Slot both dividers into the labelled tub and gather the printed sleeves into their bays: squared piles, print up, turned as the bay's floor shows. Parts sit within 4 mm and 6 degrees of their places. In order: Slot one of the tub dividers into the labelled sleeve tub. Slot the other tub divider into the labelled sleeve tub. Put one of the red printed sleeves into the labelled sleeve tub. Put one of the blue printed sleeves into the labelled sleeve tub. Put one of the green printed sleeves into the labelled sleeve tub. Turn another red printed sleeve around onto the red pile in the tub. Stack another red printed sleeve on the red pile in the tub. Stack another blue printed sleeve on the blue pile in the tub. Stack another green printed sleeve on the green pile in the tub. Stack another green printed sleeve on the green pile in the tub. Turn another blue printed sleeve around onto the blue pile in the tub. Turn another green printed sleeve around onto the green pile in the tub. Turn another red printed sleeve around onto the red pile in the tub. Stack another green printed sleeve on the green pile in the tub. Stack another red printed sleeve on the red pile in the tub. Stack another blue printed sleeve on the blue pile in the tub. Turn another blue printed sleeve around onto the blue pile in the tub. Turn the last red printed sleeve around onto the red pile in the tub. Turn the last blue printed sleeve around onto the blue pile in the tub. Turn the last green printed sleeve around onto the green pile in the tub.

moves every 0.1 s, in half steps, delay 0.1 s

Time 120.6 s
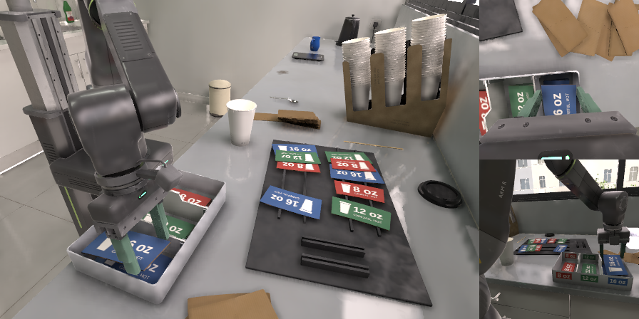C534 R465596327517597484465491407069e433481405

R501502508501500498500
R502504507505500497500
R502508504508500496500
R500510503507500498500
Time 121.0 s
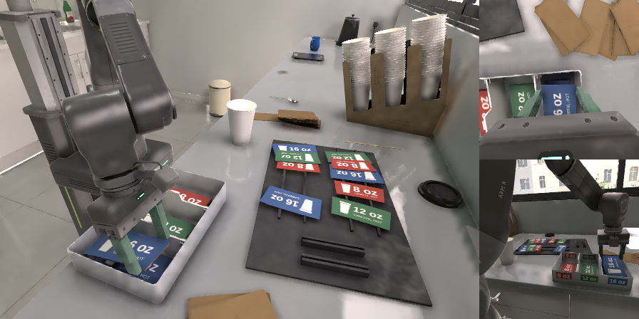C534 R465598328519597487465494406069e433481404

R499510502504500498500
R499508502504500498500
R499508502504500498500
R499508502
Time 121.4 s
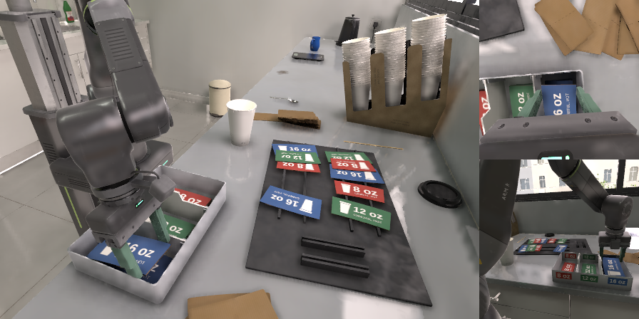C534 R465600328521597490465498406069e433482401

R499508502503500500500
R499510502
R500510500
R499510502
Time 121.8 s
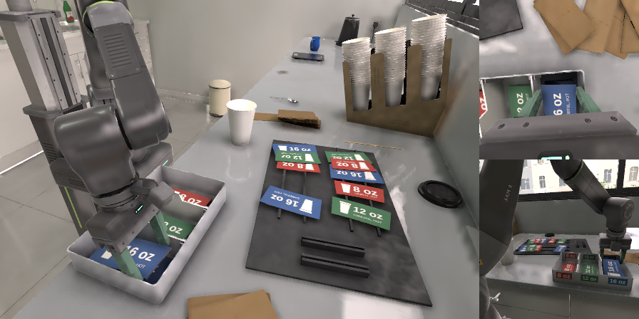C534 R465602327521597492465500406069e434483399

R500506503500500500503
R500502503
hold
hold
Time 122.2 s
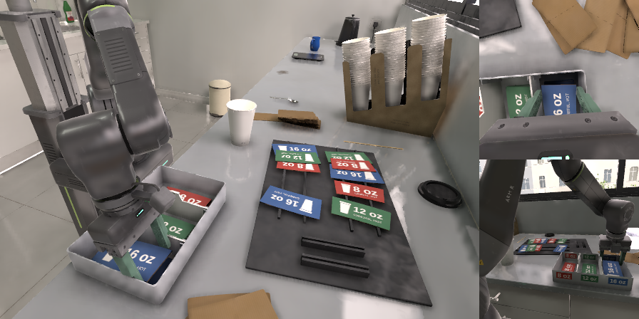C534 R465604327521597492465500406069e434484398

hold
hold
hold
hold
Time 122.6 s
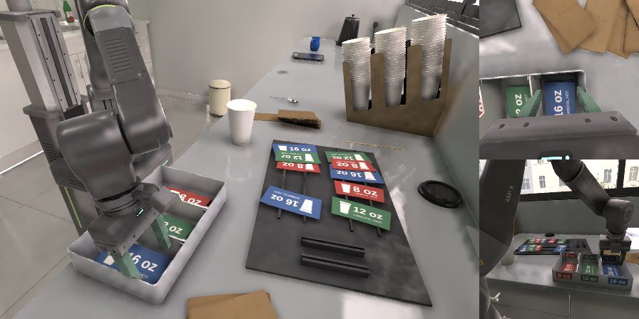C534 R465604327521597492465500406070e434484398

hold
hold
hold
hold
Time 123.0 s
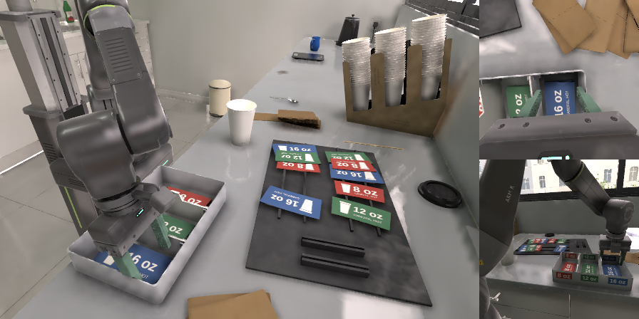C534 R465604327521597492465500406070e434484398

hold
hold
hold
hold
R499498502498500499497
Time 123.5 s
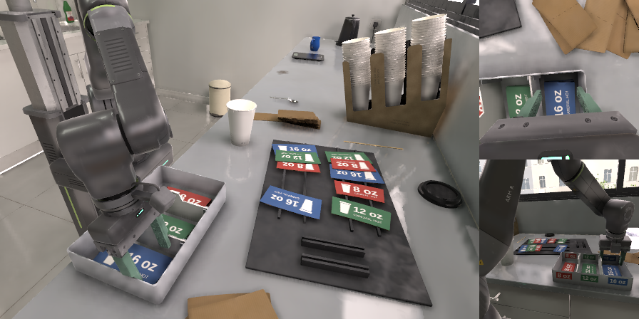C534 R465604327521597492465500406070e434484398

hold
hold
hold
hold
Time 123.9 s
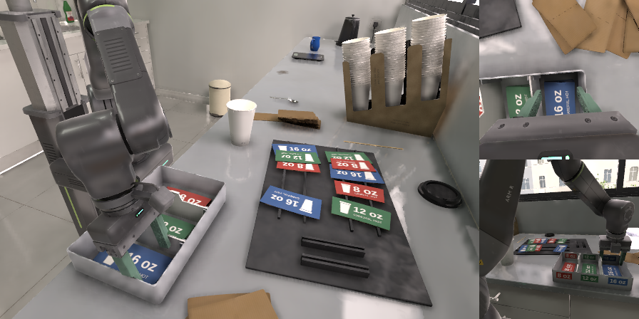C534 R465604327521597492465500406070e434484399

R500500503500500500497
R500498503
R499486502
R499468502
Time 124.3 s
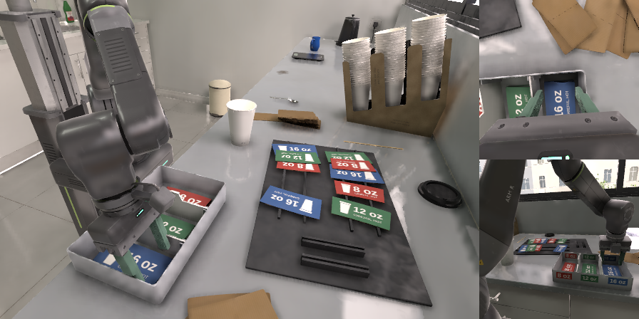C534 R465604327521597492465500406064e434484398

R497446503
R499430504
R512428520499474502500
R531440545499438504500
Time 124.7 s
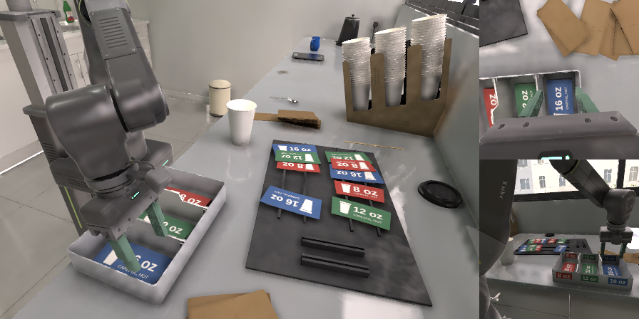C534 R465593327521597492465500406064e431481404

R547464569501416506500
R557490582501412506500
R562504588499412507500
R563506591498410506500
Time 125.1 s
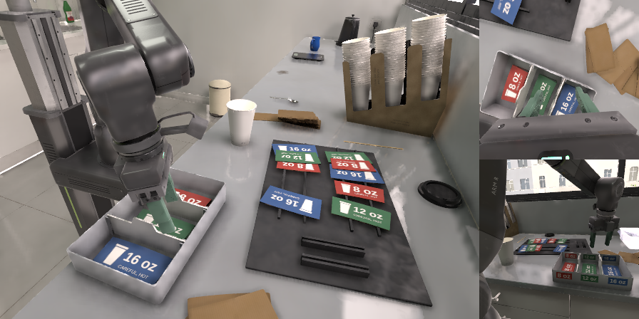C534 R474585341519598503520499402064e432478411

R561504590498410506500
R561504590496412505500
R561506590496412502500
R561506590496410502500
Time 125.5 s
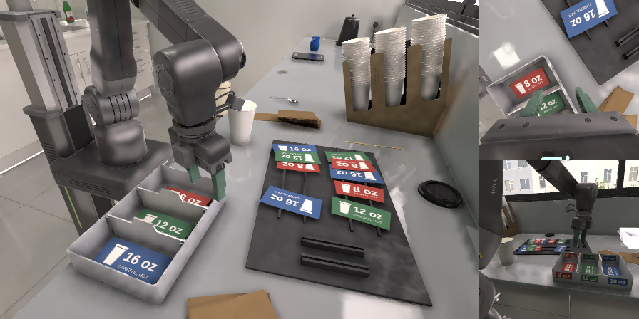C534 R487586358510599510572500431064e438478418

R561506590496410502500
R561506590494412501500
R560504589494412501500
R561504587496412499503
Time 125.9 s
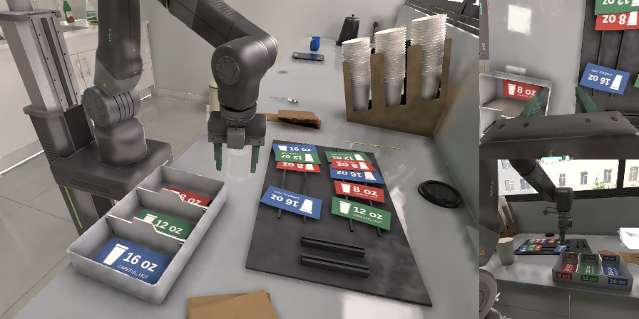C534 R501588377501600510600500493064e444478425

R562506588495412496500
R561506590495412496500
R560504589495412496500
R561506587497412495500
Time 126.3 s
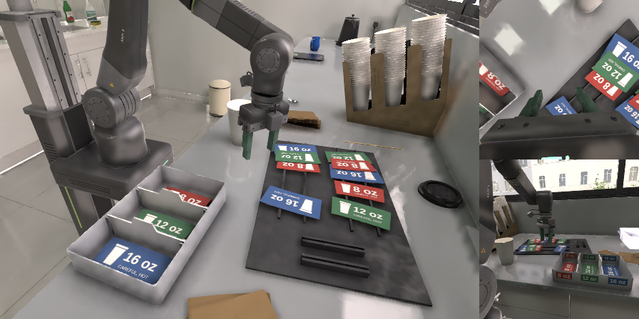C534 R514589397497600504582500557066e450479433

R559512583499412494500
R556520581499414494500
R541534564499440494500
R526548541500472497500
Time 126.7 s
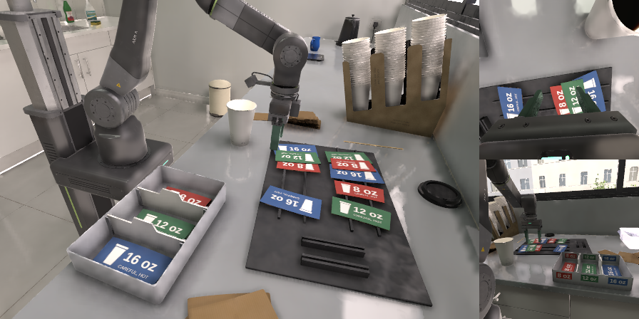C534 R528592416498600500528501596067e457482441

R512554520501490498500
R505548507
R500528500
hold
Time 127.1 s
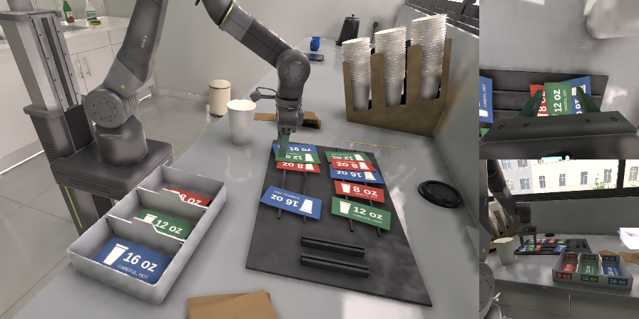C534 R534603424500600500507500600067e464486443

R496500499
hold
hold
hold
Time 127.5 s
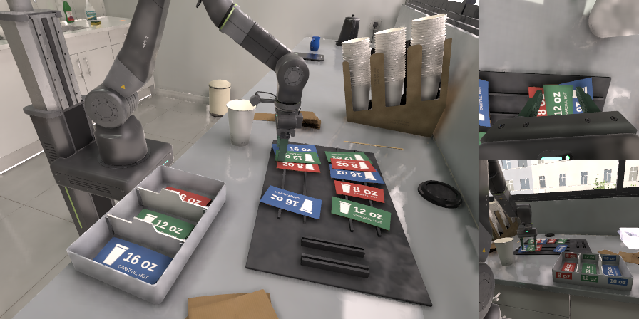C534 R533605424500600500507500600067e465486443

R498498499
R497498497
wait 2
R498504499
R498510499
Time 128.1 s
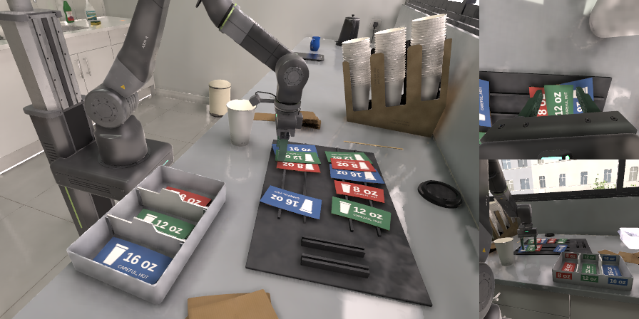C534 R533605424500600500507500600067e465486442

R497512500
R497510500500500500497
R497506500
hold
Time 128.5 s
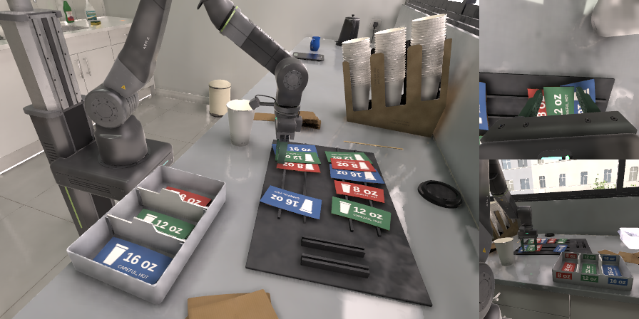C534 R533607424500600500507500600067e466487442

hold
hold
R497500500500500500497
hold
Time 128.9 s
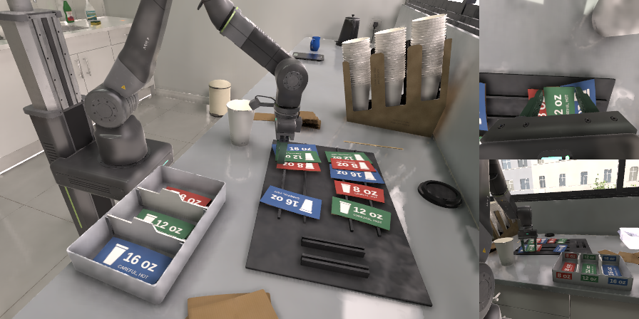C534 R533607424500600500507500600064e466487442

R497500500500500500497
hold
hold
R497496500
R497486500
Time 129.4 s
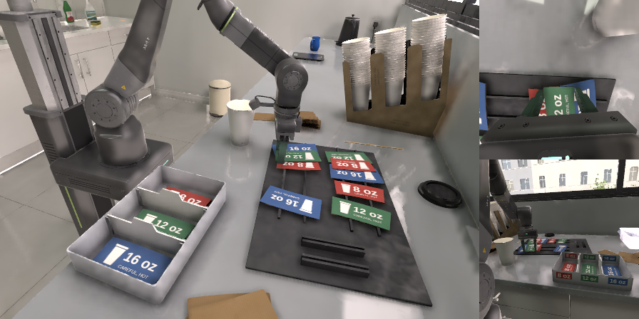C534 R533607424500600499507501600062e466487443

R498470499502502501500
R497446497502518501500
R492426494500540500500
R477422474502566501500
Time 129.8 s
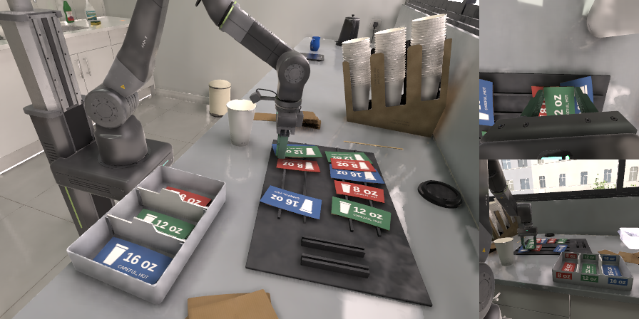C534 R533601423499600500513500599062e463485442

R461430453502588504500
R447454435502598504500
R439478426503600503500
R434490422503600503500
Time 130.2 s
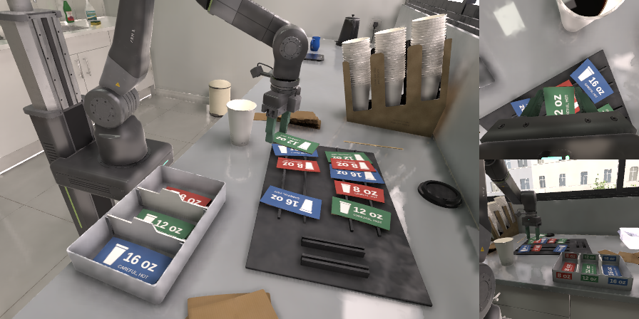C534 R526587414498600502568500574062e452480439

R433494421503598503500
R436496420504598501500
R436498420503598500500
R434496422503600500500
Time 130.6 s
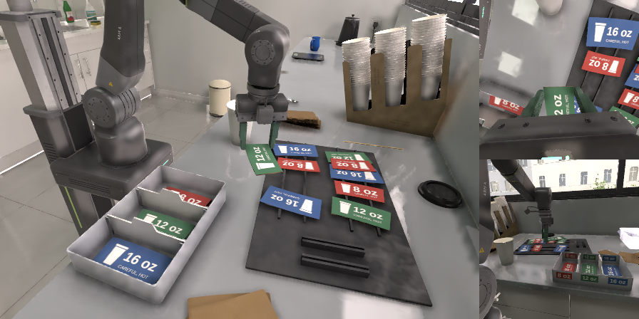C534 R513585399499600506599500516062e444477433

R433496421503600500500
R434496419504598498500
R434496422503598497500
R434496422501598498500
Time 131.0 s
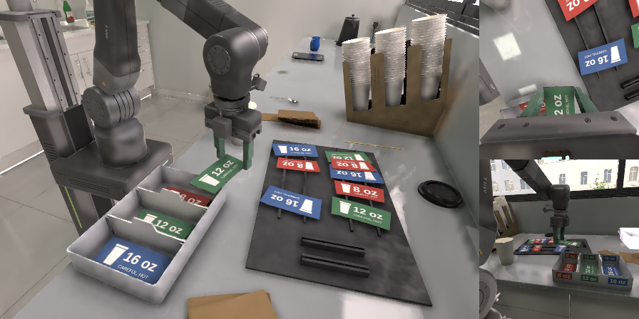C534 R497585378506600507577500436062e437476427

R434496422500598497500
R434496422500598497500
R438498424500596497500
R447506435500582497500
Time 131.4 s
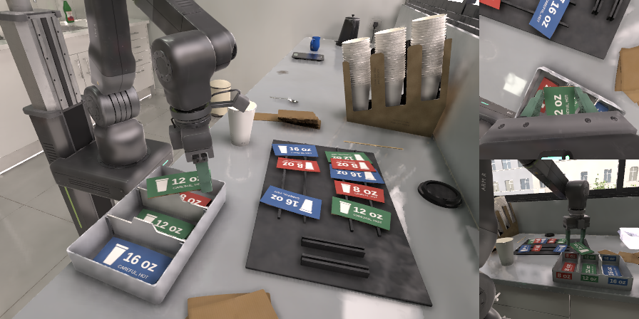C534 R483584361512599502512500401062e431475423

R459516449498562499500
R475530470497534500500
R487540487
R495540496
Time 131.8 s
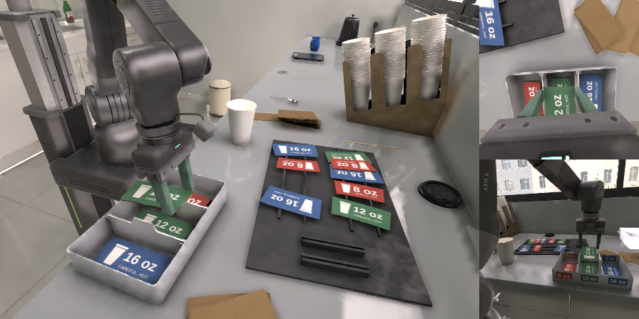C534 R474588349513599495465500406062e431476418

R500534500
R500520503500500500500
hold
hold
